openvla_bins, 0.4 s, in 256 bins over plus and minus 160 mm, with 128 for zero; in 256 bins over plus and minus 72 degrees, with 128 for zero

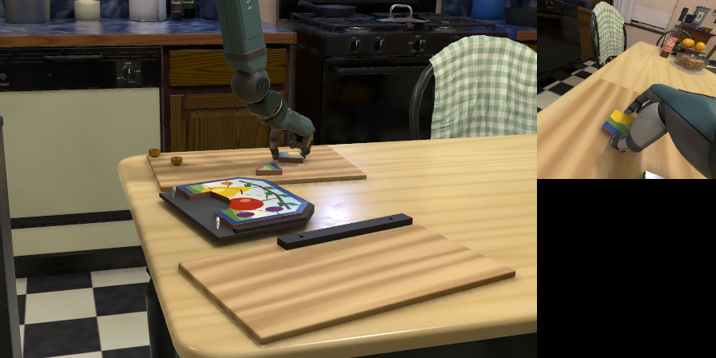R 48 -55 1635, -12 72 69, 97 -5 22, 29, tips 15 16 124, 15 76 125, 6 44 64. Base. Camera 1198, 2 -96 -29

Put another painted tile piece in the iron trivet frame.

128 127 129 98 95 103 39 128 128 128 128 128 128 128 128 128 128 128 128
